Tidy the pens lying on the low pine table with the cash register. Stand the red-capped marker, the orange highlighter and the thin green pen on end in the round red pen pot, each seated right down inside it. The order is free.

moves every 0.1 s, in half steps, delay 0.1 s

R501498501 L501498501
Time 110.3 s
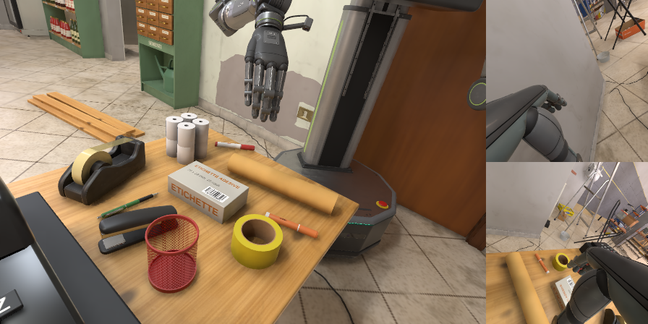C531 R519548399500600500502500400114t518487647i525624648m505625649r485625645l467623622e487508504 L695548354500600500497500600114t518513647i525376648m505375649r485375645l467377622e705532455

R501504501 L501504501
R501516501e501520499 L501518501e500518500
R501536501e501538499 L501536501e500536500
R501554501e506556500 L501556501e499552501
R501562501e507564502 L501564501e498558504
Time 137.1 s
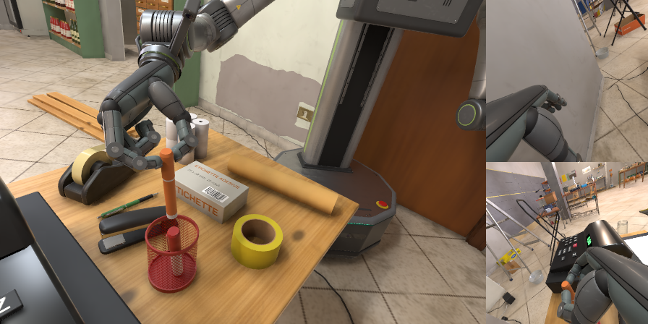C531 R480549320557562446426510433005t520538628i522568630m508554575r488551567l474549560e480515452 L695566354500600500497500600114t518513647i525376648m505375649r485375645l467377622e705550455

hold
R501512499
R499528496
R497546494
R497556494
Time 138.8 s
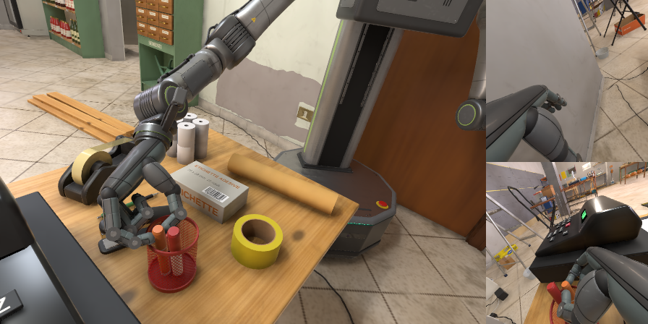C531 R478579316558562447427512433004t521539628i522568630m508554575r488551567l474549560e493522440 L695566354500600500497500600114t518513647i525376648m505375649r485375645l467377622e705550455

hold
R500496500
hold
hold
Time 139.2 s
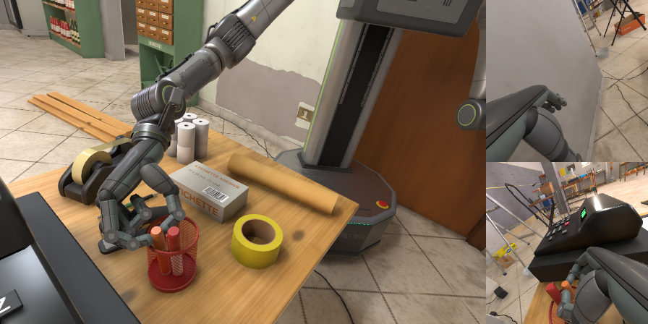C531 R478579316558562448427513433005t521538628i522568630m508554575r488551567l474549560e493522440 L695566354500600500497500600114t518513647i525376648m505375649r485375645l467377622e705550455

Rt500504498i501496498
Rt500501500i500499500
Rt500499500i500501500
hold
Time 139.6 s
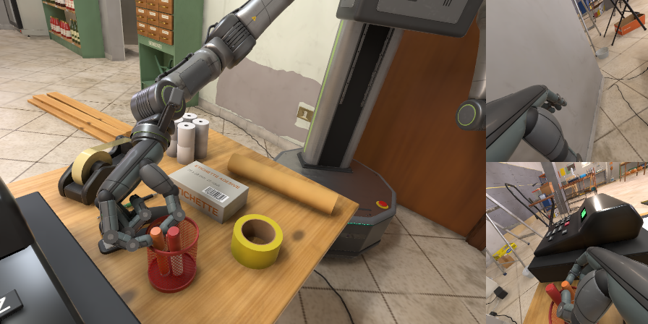C531 R478579316558562448427513433006t521538628i522569630m508554575r488551567l474549560e493522440 L695566354500600500497500600114t518513647i525376648m505375649r485375645l467377622e705550455

Rt500499500
Rt500499500i500501500
Rt500497500i499503500
Rt500495500i499508500m500499504r500498503l501498502
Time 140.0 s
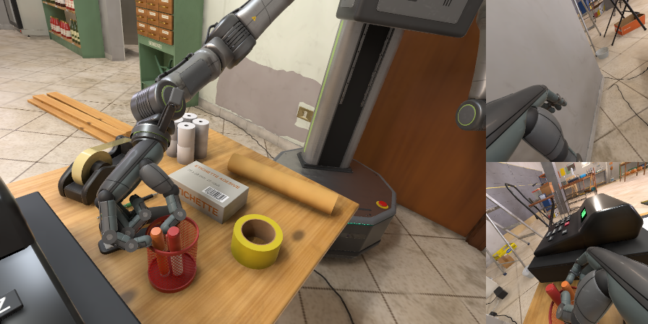C531 R478579316558562448427513433009t521536628i521571630m508554575r488551567l474549560e493522440 L695566354500600500497500600114t518513647i525376648m505375649r485375645l467377622e705550455

Rt500497500m500499507r500496504l500499504
Rt500500499i500504500m500500507r500498507l501497505
Rt500502500m500500507l501499506
Rm500499506r500500503l500500504
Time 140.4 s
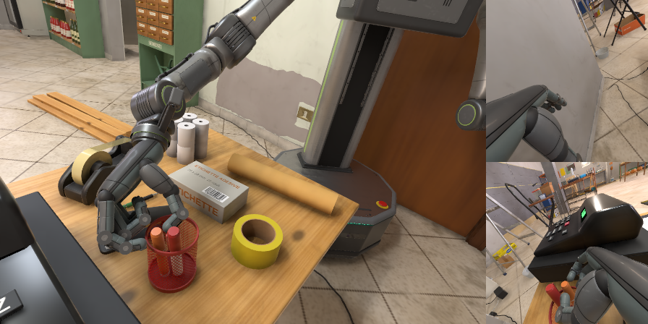C531 R478579316558562448427513433014t521533628i521577630m508553583r488548573l475547566e493522440 L695566354500600500497500600114t518513647i525376648m505375649r485375645l467377622e705550455

Rm500499505r500500502l500500504
Rr500500502
Rm500500502r500500502
Rr500500503l501500501
hold
R501494501t500499500i500501500
